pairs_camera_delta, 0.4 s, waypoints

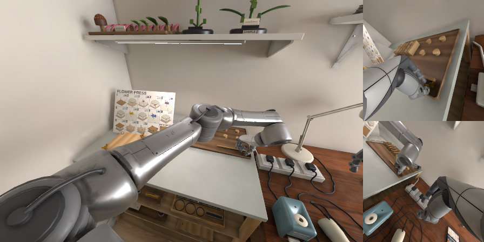R 535 158 380, 0 81 59, 0 -59 81, 12, tips 15 30 134, 16 71 136, 7 47 80, -11 43 71. L 341 172 713, 0 84 54, 55 45 -70, 4, tips 16 -37 134, 17 -65 135, 6 -47 80, -11 -43 71. Base. Head 31 33. Camera 560, 0 -84 -55

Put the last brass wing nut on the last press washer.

R: position x=+0 y=+0 z=+0 grip=-1 thumb thumb_x=+0 thumb_y=+0 thumb_z=+0 index index_x=+0 index_y=+0 index_z=+0 middle middle_x=+0 middle_y=+0 middle_z=+0 ring ring_x=+0 ring_y=+0 ring_z=+0 | L: position x=+1 y=+1 z=+0 rotation rx=+0.0 ry=+3.4 rz=+2.4 grip=+3 thumb thumb_x=-1 thumb_y=+3 thumb_z=+0 index index_x=+0 index_y=-1 index_z=+0 middle middle_x=+0 middle_y=+0 middle_z=+0 ring ring_x=+0 ring_y=+0 ring_z=+0 | base forward=+0 left=+0 turn_left=+0.0
